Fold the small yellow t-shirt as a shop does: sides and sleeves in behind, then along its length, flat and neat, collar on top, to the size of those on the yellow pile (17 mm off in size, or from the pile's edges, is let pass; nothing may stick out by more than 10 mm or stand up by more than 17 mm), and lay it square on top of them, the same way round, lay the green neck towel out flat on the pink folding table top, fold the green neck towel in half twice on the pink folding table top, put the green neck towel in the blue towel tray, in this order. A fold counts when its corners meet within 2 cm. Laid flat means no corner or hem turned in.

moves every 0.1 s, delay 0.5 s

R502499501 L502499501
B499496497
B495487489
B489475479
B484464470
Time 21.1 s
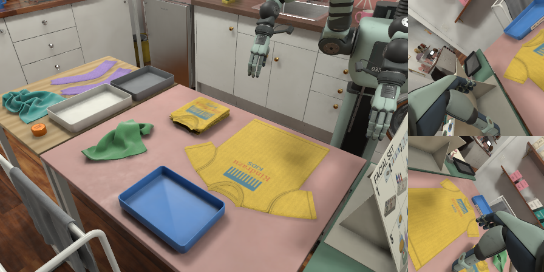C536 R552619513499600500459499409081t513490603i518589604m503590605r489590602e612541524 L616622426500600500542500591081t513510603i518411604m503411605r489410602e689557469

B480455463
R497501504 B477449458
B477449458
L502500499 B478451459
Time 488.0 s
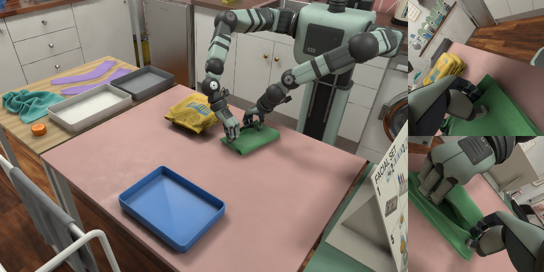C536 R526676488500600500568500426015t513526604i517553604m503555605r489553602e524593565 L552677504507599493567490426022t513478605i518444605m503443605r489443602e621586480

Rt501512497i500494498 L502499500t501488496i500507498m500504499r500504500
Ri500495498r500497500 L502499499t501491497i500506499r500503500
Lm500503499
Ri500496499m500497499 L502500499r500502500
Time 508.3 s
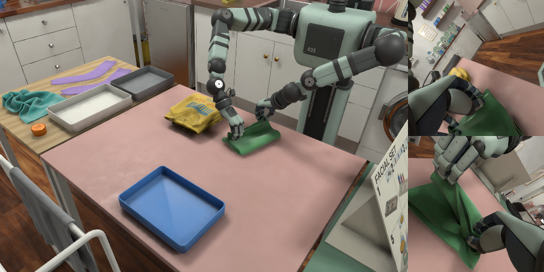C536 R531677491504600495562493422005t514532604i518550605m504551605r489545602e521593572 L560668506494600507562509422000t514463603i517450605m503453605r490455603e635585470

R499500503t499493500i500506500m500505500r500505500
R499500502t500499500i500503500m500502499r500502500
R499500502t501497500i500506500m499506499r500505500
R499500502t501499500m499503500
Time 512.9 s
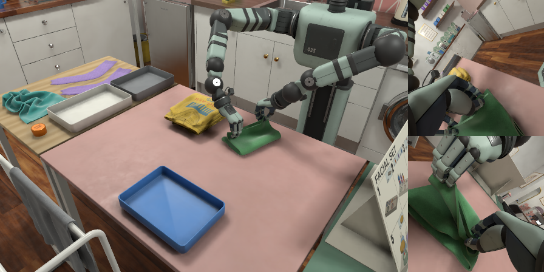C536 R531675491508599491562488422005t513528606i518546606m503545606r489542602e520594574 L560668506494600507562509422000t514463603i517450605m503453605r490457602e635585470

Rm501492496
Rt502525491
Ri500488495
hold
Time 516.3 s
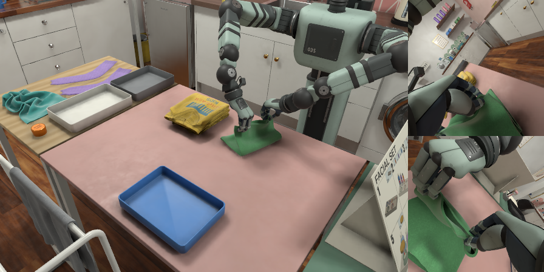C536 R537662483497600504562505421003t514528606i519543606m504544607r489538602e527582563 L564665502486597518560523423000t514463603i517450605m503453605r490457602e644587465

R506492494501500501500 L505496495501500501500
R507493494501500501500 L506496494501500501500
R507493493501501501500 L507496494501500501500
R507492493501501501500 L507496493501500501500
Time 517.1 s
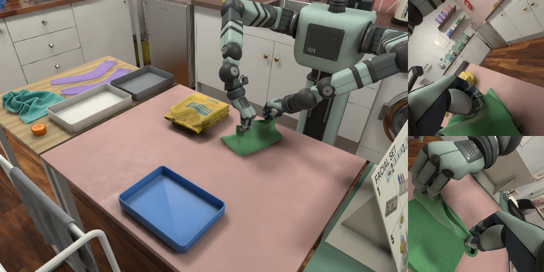C536 R539660480496600505562507422003t514528606i518543606m504544607r489538602e530580561 L566663499485597519560524424000t514463603i517450605m503453605r490457602e647587464

R508498490501501501500 L508500492501500501500
R509499489501501502500 L508500491502500502500
R510500489 L509501491
R511501488501500501500 L510502490501500501500
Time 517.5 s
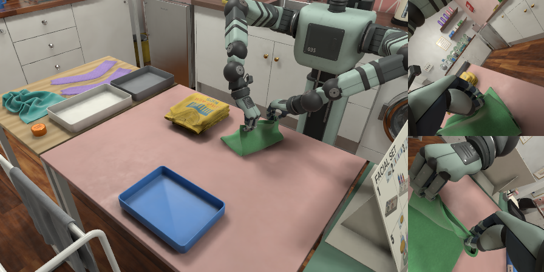C536 R542657476494600508561509421003t514528606i518543606m504544607r489538602e534579555 L569662495483596521560527424000t514463603i517450605m503453605r490457602e652588462

R510501489 L509503490501500501500
R510502489501501501500 L508503491502500501500
R509502489 L507503492502500501500
R510503490 L508504492501500501500
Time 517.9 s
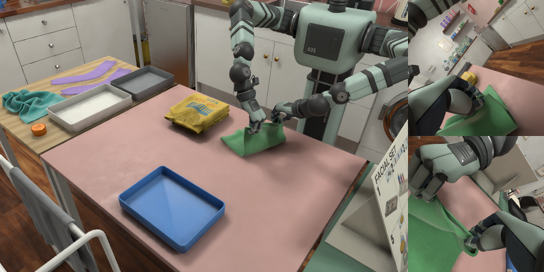C536 R545657472493599510559512421003t514528606i518543606m504544607r489538602e537579551 L572662492482596523559529425000t514463603i517450605m503453605r490457602e655588461

R509505490500501501500 L508505492501500501500
R508507491 L507506493502500501500
R508508491 L506507493502500502500
R508509492501501500500 L506507494
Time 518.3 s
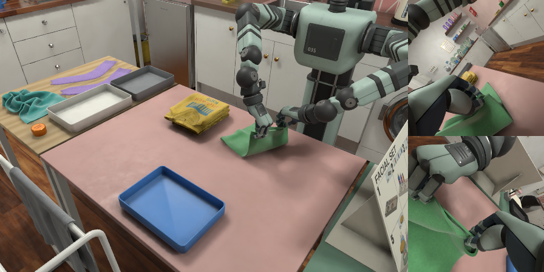C536 R550658465492599511559514420003t514528606i518543606m504544607r489538602e544582544 L576664487480595526559533426000t514463603i517450605m503453605r490457602e659590460

R508509493 L505507494501499501500
R507509494 L505506495
R506509494 L505506496501500501500
R506509495 L504506496
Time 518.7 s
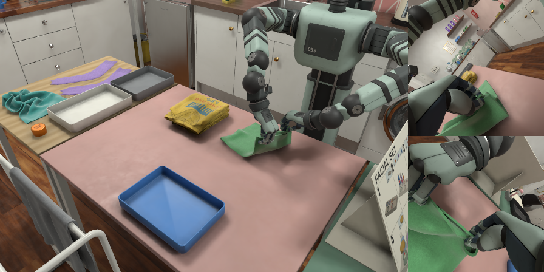C536 R554660461491599512558515420003t514528606i518543606m504544607r489538602e548585541 L579666483479594527558535426000t514463603i517450605m503453605r490457602e661592460

R505508496500501500500 L503506497501500501500
R505508497 L503506498
R504508497 L503506497501500501500
R503508498499501501500 L503505498
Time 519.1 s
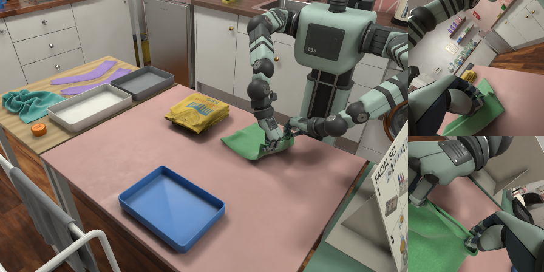C536 R557665456491599513557516419003t514528606i518543606m504544607r489538602e554591536 L581669480476593529558538428000t514463603i517450605m503453605r490457602e663595459

R503507499 L502505499
R503507500 L501504499501500500500
L501502500
R501500501
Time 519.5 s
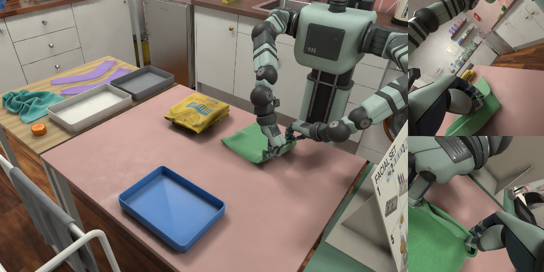C536 R559669453491599513556516419003t514528606i518543606m504544607r489538602e558596533 L583672478475592531557539428000t514463602i517450605m503453605r490457602e664598459

hold
hold
hold
hold
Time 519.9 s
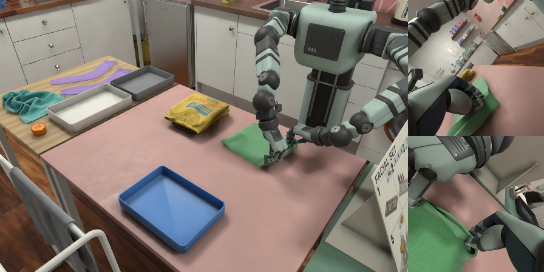C536 R560673452491599513556516418003t514528606i519543606m504544607r489538602e559599532 L584675477475591532557541429000t514463602i517450605m503453605r490457602e663600459

R499499503 L499499502
R499499504
L499499503
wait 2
L500499501
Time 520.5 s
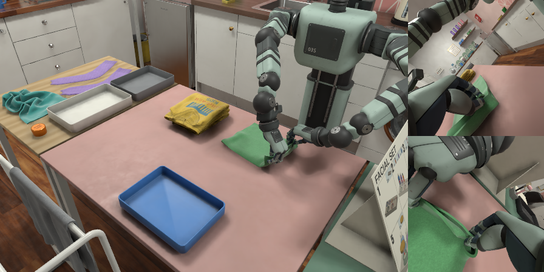C536 R561673452491599513556516418003t514528606i519543606m504544607r489538602e560599532 L584675477475591532557541429000t514463602i517450605m503453605r490457602e663600459

hold
R500499502500500499500t501523492i498490496m499492496r500501500 Lt500491497i500510497
R501499502500501499500t500515495i499495498m499497497r500504500 L501500500t500492497i500509497
R502500501t499507498i499501499m499501498r500507500 L502500499t500494497i500508497m501503499r500499500
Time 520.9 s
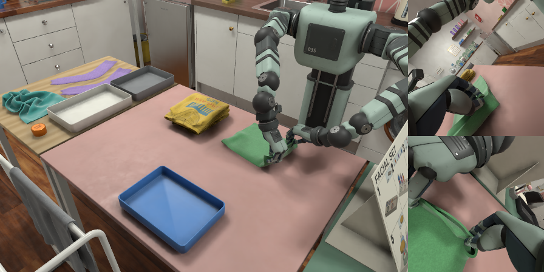C536 R560673452491599513556516418003t514528606i519543606m504544607r489538602e559598533 L584675477475591532557541429000t514463602i517450605m503453605r490457602e663600459

R502500500499501500500t500502499i500505500m501504499r500508500 L503500498t499499499i499505498m501501499r500497500
R502500500498501499500t500505498i500502499m501501499r500505500 L503500498t499507501i499500499m500497500r500493500
R501499501t500501498i500504499m501503499r500506500 L502500499499500500500t499509502i500498500m500496501r500492500
R501499502499501499500t500503498i500501499m500501499r500503500 L501499500t499510502m500495501
R501500502499501499500t499499498i500504499m500505499r500505500 L502499500t499508501i500496500m500495500r500495500
R501500501498501499500 L502500499499500499500i500497500m500497500
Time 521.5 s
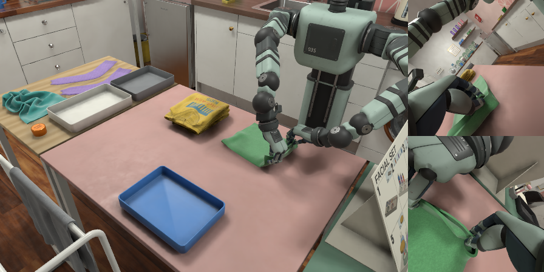C536 R561673452492599513555515418004t513529606i518545606m503545606r489541602e559599532 L584675476475591532557541429000t514463603i518450606m503453605r490457602e663600459

R501499501498501499500t499496500i499505500m500506500r500505500 Lt500504500i500496500m500496500r500496500
Rt500496500i500503500m500503500r500504500 L501499500t500501500i500498500m500498500
R500499503499500499500t500494501i500503501m500503501r500505500 L501499500499500499500t500504500i500496500m500496500r500495500
R500499503498500499500t501494501i500504501m500503501r500505500 L501498501498500499500t500502500m500498500r500497500
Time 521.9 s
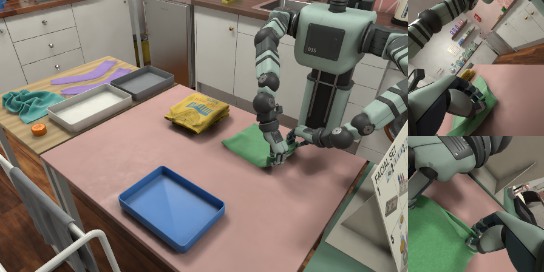C536 R561673451493599511554513417007t513530604i518550605m504549605r489549602e559599533 L585675475475592531557540428011t513472605i518449605m503449605r490449602e664599459

R500497503t500495501m500504501r500504500 L500497502498500499500t500505500i500495500m500496500r500496500
R499493503498500499500t500496500i500503500m500503500r500503500 L499494503497500498500t500502500i500498500m500498500r500498500
R498490504t500495500i500504500m500505500r500504500 L499491503497500497500t500505500i500496500m500495500r500496500
R497487505499499499500t500498500i500502500m500501500r500502500 L498487504496500497500t500502500i500498500m500498500r500498500
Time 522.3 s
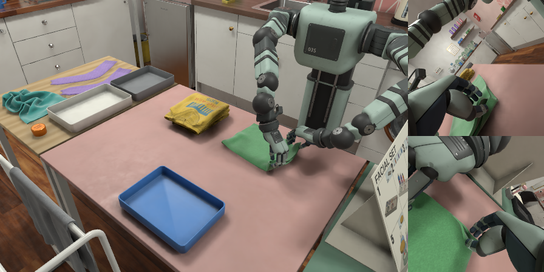C536 R562673451495599509553510416016t512526604i518554605m504555605r489554602e557599533 L586675474476592531557539428019t512476605i518445605m503445605r490445602e664599459

R496485506499499499500t500496500i500504500m500504500r500504500e493496504 L498486505495500497500t500504500i500496500m500496500r500496500
R495485507498499499500t500498500i500502500m500502500r500502500 L497485505495500496500t500502500i500498500m500498500r500498500
R493485509498499499500t500496500i500504500m500504500r500504500 L496485507496500496500t500503500i500497500m500497500r500497500
R491485512498498499500t500498500i500501500m500501500r500501500 L493484510495500496500
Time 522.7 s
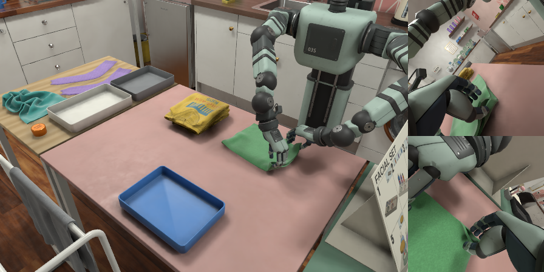C536 R561672451496600507553508416024t512521604i518558606m504558606r489558602e555598534 L586674475478593528558536427026t512480605i518441605m503441605r490441602e664596459

R488486515498497498500t500498500i500502500m500502500r500502500 L490484513494500496500
R486488518498497498500 L487485516495501496500e488489504
R484489519498498499500 L486487517495500496500e485490505
R485493518498498499500 L488491516496500497500
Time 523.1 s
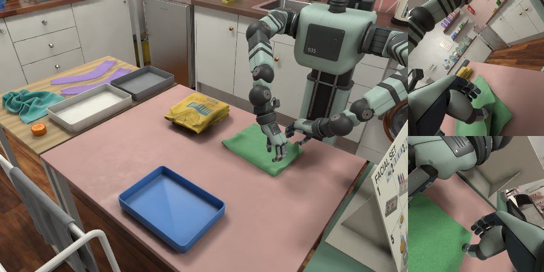C536 R560666452497600505555506416032t512517604i518562606m504562606r489562602e551594537 L585669476482596522560528425033t512483605i518437605m503437605r490437602e663590460

R487496516499498499500 L489494515497500497500
R488498515499498499500 L489496514497500498500
R489498514 L490497514497500498500
R490498514499499499500 L490498514497500498500
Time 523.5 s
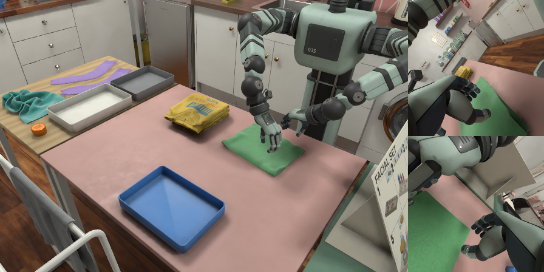C536 R555660458499600502558502418036t512515604i518564606m503564606r489564602e543588544 L581662480488598515561519423037t512485605i518436605m503436605r490435602e659583462

R490499514499499499500 L490498513
R490500513 L491498512498500499500
R492499511500499499500 L492499511
R493499510 L493499511499500499500
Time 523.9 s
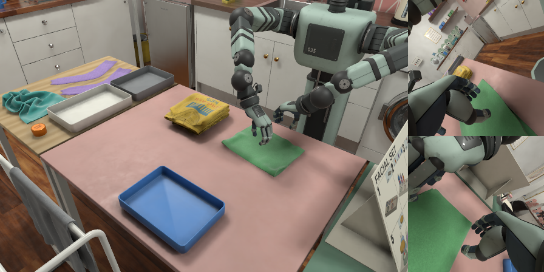C536 R548659465500600499560499420037t512515604i518564606m503564606r489565602e536586550 L575659486493599509562512422037t512485605i518436605m503436605r490435602e653579464

R493499510 L494499510499500499500
R495499508499500500500 L495499507
R498499504 L498499504
hold
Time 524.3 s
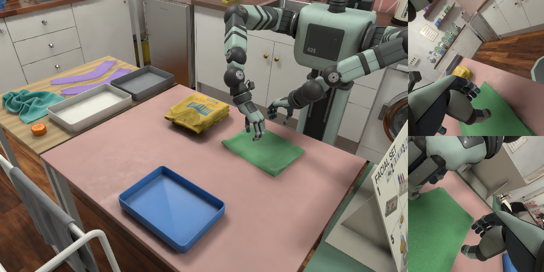C536 R544658470501600498561498421037t512515604i518564606m503564606r489565602e532585556 L571659492495600506562507422037t512485605i518436605m503436605r490435602e648577466

hold
hold
hold
hold
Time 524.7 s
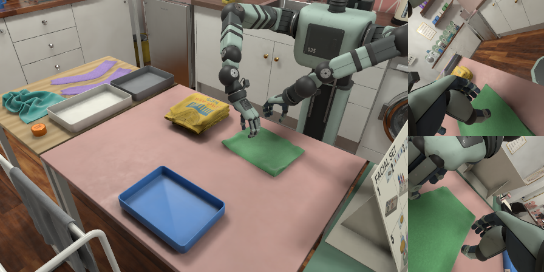C536 R540658474502600497562497421037t512515604i518564606m503564606r489565602e529584559 L568659496497600504562505422037t512485605i518436605m503436605r490435602e644576468

R501499500 L501500500
hold
R502500500
hold
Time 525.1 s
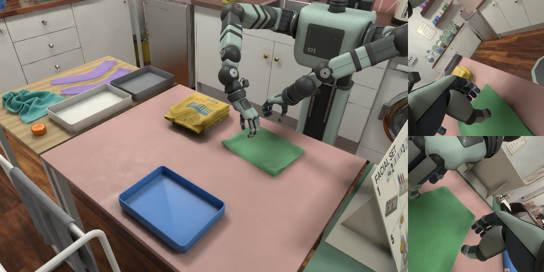C536 R540658474502600497562496421037t512515604i518564606m503564606r489565602e529584559 L568659496496600504562506422037t512485605i518436605m503436605r490435602e644576468

R501499501 L501499501
R500498501 Lt501502500i500499500m500499500r500499500
R495497502500501500500 L499500499i500498500m500498500r500498500
R490496504500503500500 L498502496499499500500i500499500m500499500r500499500
R487496505500505500500 L497504495499499499500t500503500i500497500m500497500r500497500
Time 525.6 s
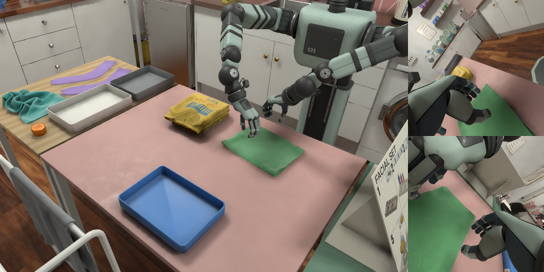C536 R541658473502600497562497421037t512515604i518564606m503564606r489565602e530584559 L568659495496600504562506422037t512485605i518436605m503436605r490435602e644577468

R486495505500505500500 L496504495t500502500i500499500m500499500r500499500
R484494504500506500500 L495504495t500504500i500496500m500496500r500496500
R483494504500506500500 L495504494499499500500t500501500i500499500m500499500r500499500
R483495505500506500500 L495504493t500504500i500496500m500496500r500496500
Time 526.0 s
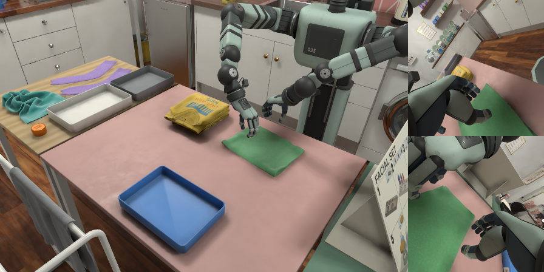C536 R539658474502600497561497421037t512515604i518564606m503564606r489565602e529584559 L567659495496600504562506422039t513486605i518435605m503435605r489434602e644577468

R483495505500507500500 L496505493499499499500t500501500i500499500m500499500r500499500
R483495505500508500500 L496505494499499499500t500504500i500496500m500496500r500496500
R482494505500509501500m500499500r500499500e496503505 L495505494t500501500i500499500m500499500r500499500
R481495505500509501500 L495506494t500504500i500496500m500496500r500496500
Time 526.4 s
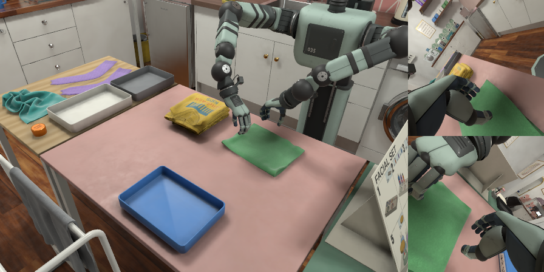C536 R531655476502600497553496415037t512515604i518564606m503564606r489565602e527583563 L565661492497600503563504423045t513490605i518432605m503432605r489431602e641578469

R481496505500509500500 L495507493499499500500t500502500i500499500m500499500r500499500
R482497504500509500500 L496507493t500505500i500496500m500496500r500495500
R482496504500510500500t501501500i500499500 L496507493t500502500i500499500m500499500r500499500
R481496504501510501500 L496508493500500499500t500504500i500496500m500496500r500496500
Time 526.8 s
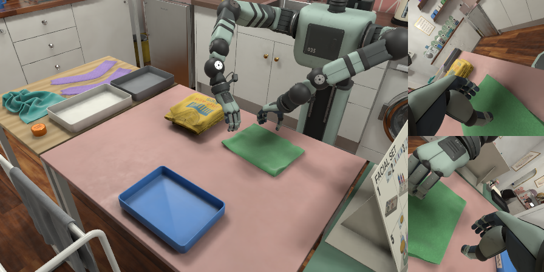C536 R523653477502600497542497409037t512515604i518564606m503564606r489565602e525583566 L562664488498600502564502423051t513492605i518429605m503429605r489428602e638580469

R481497504501511501500m500499500 L495508493t500501500i500498500m500498500r500499500
R482497503501511500500 L495508493499500500500t500505500i500495500m500495500r500495500
R482498503502511500500 L496508493t500502500i500498500m500498500r500498500
R484498503502511501500 L497508494t500505500i500496500m500496500r500495500
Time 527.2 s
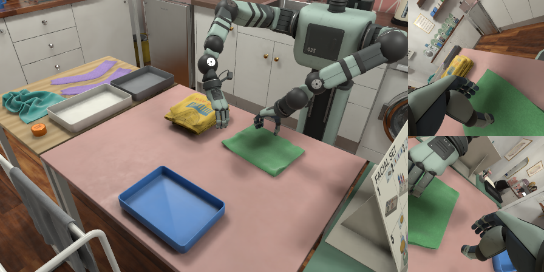C536 R514652479501600497529497404036t512515604i518564606m503563606r489564602e524583569 L560667485499600501565502424057t512496605i518426605m503426605r489425602e636583470

R486498503501510501500i500499500 L498508495t500502500i500498500m500498500r500498500
R487498502501509500500 L499508497t500505500i500495500m500495500r500495500
R488499502500509500500 L500507498t500504500i500495500m500495500r500495500
R490499502500509501500 L500506498t500504500
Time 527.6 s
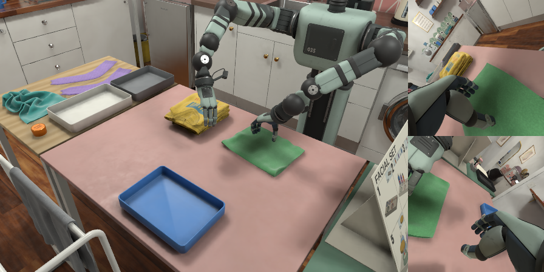C536 R506651480501600498515498401035t513515604i518563606m503563606r489564602e524583569 L558670482500600501565501424064t512499605i518422605m503422605r489422602e633586471

R492499502500508501500 L500506499
R493499502500507500500 L501506500
R494499502500506500500 L501505500
R495499501500505500500 L501504500
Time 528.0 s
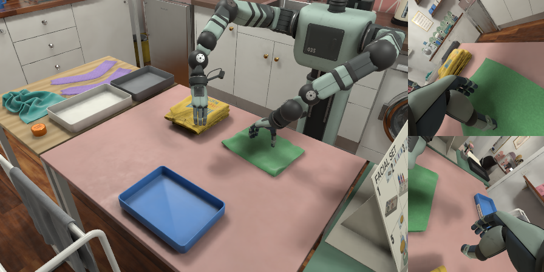C536 R499651481500600500500500400034t513516604i518562606m503563606r489564602e524583569 L556674480500600500565501424073t512503605i518418605m503419605r489418602e631589471

R496499501500505500500 L501504500
R497499501500505500500 L501504500
R498499501500503501500 L501504500
R500499501500502501500
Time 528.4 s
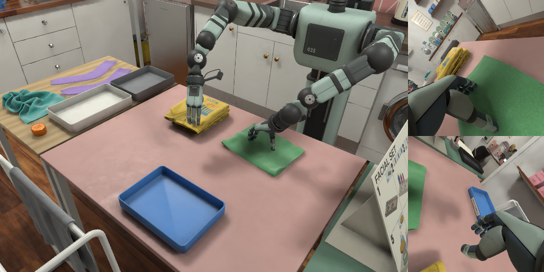C536 R495651482500600500487500401034t513516604i518562606m503563606r489564602e524583569 L556677479500600500565501424078t512506605i518415605m503416605r489415602e630592472

R501499501500501500500
R501499501
Li499501500m501500500
Lt500499500
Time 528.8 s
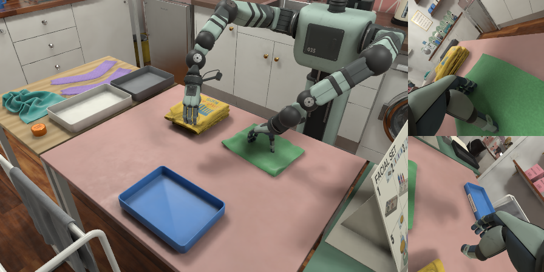C536 R493651482500600500481500402034t513516604i518562606m503563606r489564602e524583568 L556679479499600500565501424078t512506605i518415605m503416605r489415602e629593472

L501500500500497499500
L501500499500495499500
L500500499499493500500
L500500498499492500500m499500500e505506496
L500500498500491500500t501500500
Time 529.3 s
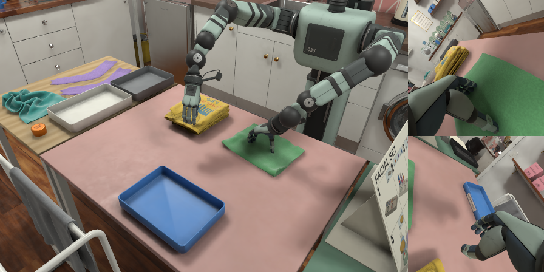C536 R492651482500600500480500402034t513516604i518562606m503563606r489564602e524583568 L556679479499600500565501424078t512506605i518415605m503416605r489415602e629593472

L499500498500491500500
L499500498500490500500
L499500498500489500500
L499500498500489500500i500499500
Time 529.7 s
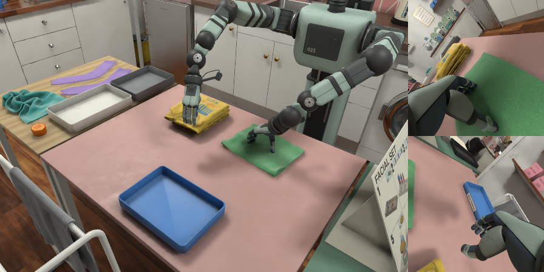C536 R492651482500600500480500402034t513516604i518562606m503563606r489564602e524583568 L555679479500600500571500429078t512506604i517416605m504415605r489415602e631594471

L499500497500489500500
L499500497500489500500
L499500498499489500500
L499500498499488500500
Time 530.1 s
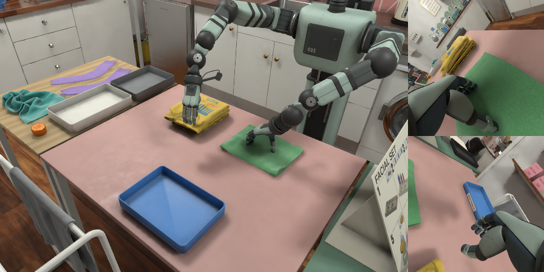C536 R492651482500600500480500402034t513516604i518562606m503563606r489564602e524583568 L555679478500600500579500439078t512506604i517416605m504415605r489415602e633594469

L499500497500488500500
L499500497500489500500
L499500498500490500500i501500500m499501500
L498500498500490500500
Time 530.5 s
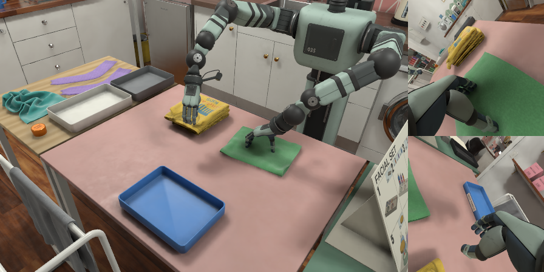C536 R492651482500600500480500402034t513516604i518562606m503563606r489564602e524583568 L554679476500600500588500453078t513506604i517415605m504415605r489415602e634594468

L499500498500490500500
L499500498499491500500m499501501
L499500498499492500500
L499500499500493500500
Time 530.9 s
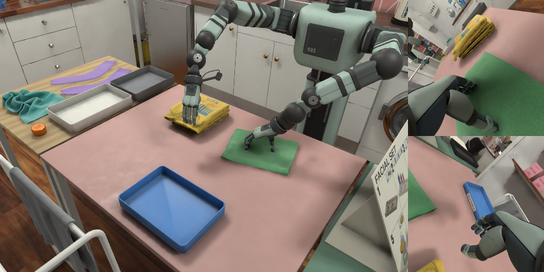C536 R492651482500600500480500402034t513516604i518562606m503563606r489564602e524583568 L553680475500600500595500469078t513506604i517415605m504415605r489415602e636594468

L500500499500494500500m500501500
Li499500501
L501500500500499500500t501499501
hold
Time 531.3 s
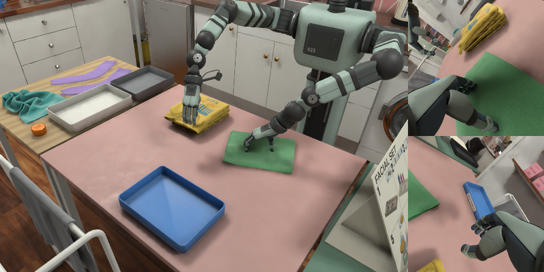C536 R492651482500600500480500402034t513516604i518562606m503563606r489564602e524583568 L552680474500600500599500485078t513506604i518415605m503415605r489415602e636594468

hold
L501500500500497500500t500498500i500498499r500501500
L500500499500494500500t500493501i500501500m500502500r500504500
L500500499500493500500t500486502i500504501m500504500r500505500
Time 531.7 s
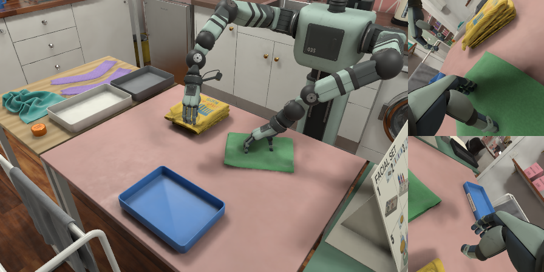C536 R492651482500600500480500402034t513516604i518562606m503563606r489564602e524583568 L551680474500600500600500491078t513506604i518415605m503416605r489415602e636594468

L500501499500492500500t500483502i500506501m500505500
L500501499500492500500
L499501498500491500500t500494500i500501500r500501500
L499501498500490500500t501501499i500497499r500502500
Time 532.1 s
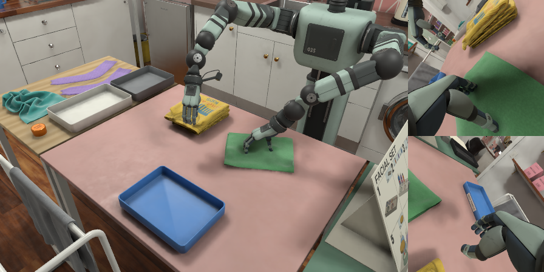C536 R492651482500600500480500402034t513516604i518562606m503563606r489564602e524583568 L551679473500600500600500495076t513505605i517417606m503416605r489415602e636594468

L499501498500490500500t501505499i500494499m500499500
L499501498500489500500t501506499r500502500
L499501498500489500500t501506499i500494498r500502500
L499501499500489500500
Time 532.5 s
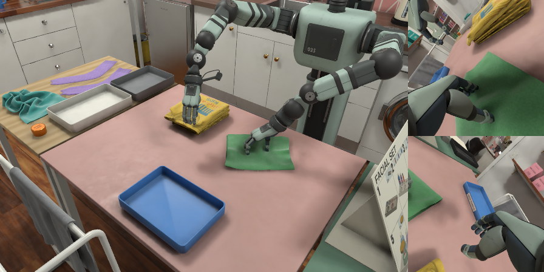C536 R492651482500600500480500402034t513516604i518562606m503563606r489564602e524583568 L550679473500600500600500506055t512491607i517425608m503421605r489419602e635594468

L499500499499488500500t501504500
L499500498499488499500t501503500i500496499e492507504
L499500498500488499500m500499500
L499501498500488500500t501501499
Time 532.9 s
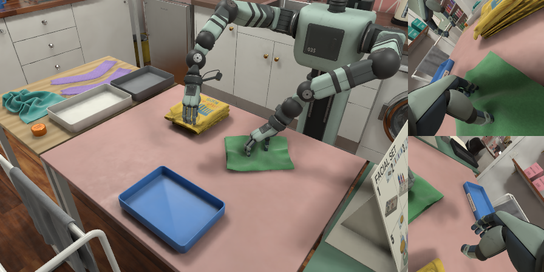C536 R492651482500600500480500402034t513516604i518562606m503563606r489564602e524583568 L549679471499600500597500522062t512495606i518421607m503420605r489421602e633594469

L499500498500488500500
L499500498500488500500t500501500i500497499
L498500498500488500500
L499500497500488500500
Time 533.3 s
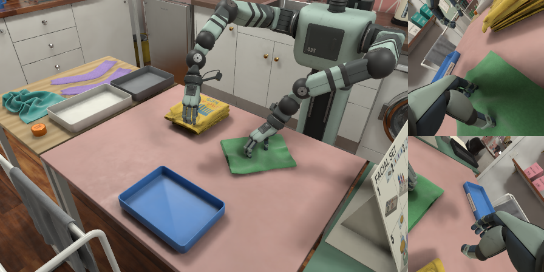C536 R492651482500600500480500402034t513516604i518562606m503563606r489564602e524583568 L549679471500600499593500537066t512500605i518422607m503420605r489423602e631595470

L499500498500489500500
L499500498500489500500
L499500499500490500500
L499500498500490500500
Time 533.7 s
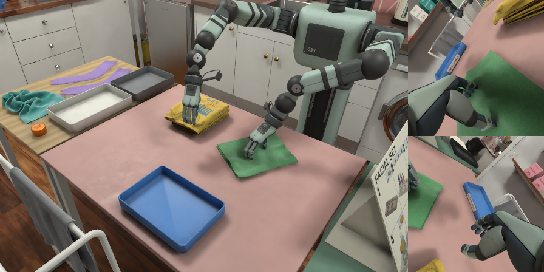C536 R492651482500600500480500402034t513516604i518562606m503563606r489564602e524583568 L548680470500600500583500555070t512502605i518420607m504419605r489423602e627597473

L499500498500491500500
L500500498500491500500
L500500499500492500500
L500500499500493500500
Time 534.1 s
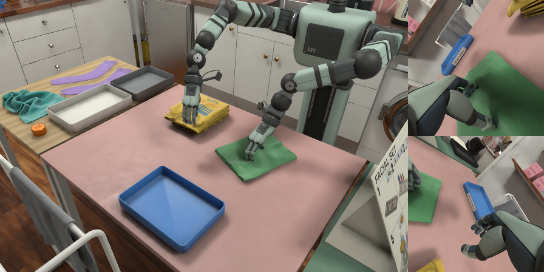C536 R492651482500600500480500402034t513516604i518562606m503563606r489564602e524583568 L547679469500600500573500569070t512502605i518421607m504419605r489423602e623598476

L500500499500494500500
L501501499500496500500
hold
L502500500
